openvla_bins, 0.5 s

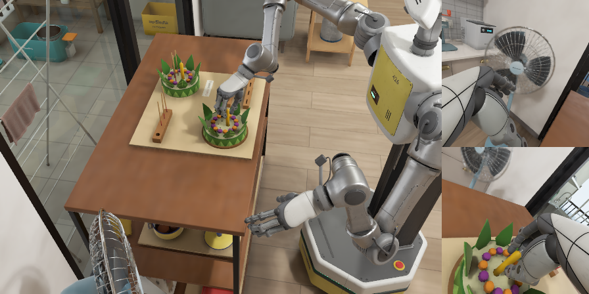R 25 -128 1551, -14 75 64, -81 28 -51, 20, tips 15 32 135, 26 68 135, 7 68 135, -10 43 71. L 118 166 1113, -56 15 81, 67 -49 56, 104, tips 9 10 133, 25 -112 135, 7 -113 135, -11 -113 131. Camera 1155, -3 -69 -73

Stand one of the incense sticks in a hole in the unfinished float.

116 101 100 128 132 129 50 128 128 128 128 128 128 128 128 128 128 128 128 128 128 128 128 128 128 255 128 128 128 128 128 128 128 128 128 128 128 128
